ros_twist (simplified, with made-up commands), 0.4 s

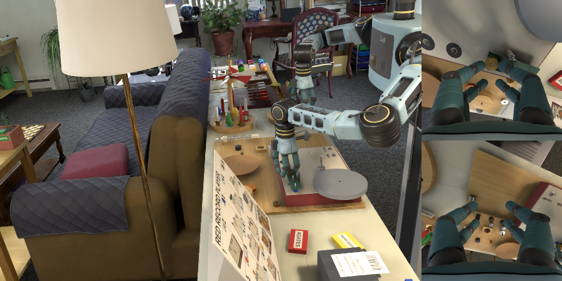R 340 -199 182, 0 0 -100, -35 94 0, 45, tips 18 -30 131, 19 31 131, -19 30 131, -19 -31 131. L 470 181 96, 0 0 -100, -31 95 0, 19, tips 18 17 130, 19 -18 131, -19 -15 130, -19 15 130. Base. Camera 638 1358 772, 6 -91 -42, -100 -2 -10

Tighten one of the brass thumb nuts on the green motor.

right_twist: {linear: {x: 0.000, y: 0.000, z: 0.000}, angular: {x: 0.00, y: 0.00, z: 0.00}}
right_gripper: {position: 0.045}
right_thumb: {thumb_x: 0.000, thumb_y: 0.000, thumb_z: 0.000}
right_index: {index_x: 0.000, index_y: 0.000, index_z: 0.000}
right_middle: {middle_x: 0.000, middle_y: 0.000, middle_z: 0.000}
right_ring: {ring_x: 0.000, ring_y: 0.000, ring_z: 0.000}
left_twist: {linear: {x: -0.007, y: -0.038, z: 0.000}, angular: {x: 0.00, y: 0.00, z: -2.10}}
left_gripper: {position: 0.002}
left_thumb: {thumb_x: 0.000, thumb_y: -0.018, thumb_z: -0.007}
left_index: {index_x: 0.000, index_y: 0.024, index_z: -0.011}
left_middle: {middle_x: 0.000, middle_y: 0.026, middle_z: -0.011}
left_ring: {ring_x: 0.000, ring_y: -0.025, ring_z: -0.012}
cmd_vel: {linear: {x: 0.000, y: 0.000}, angular: {z: 0.000}}
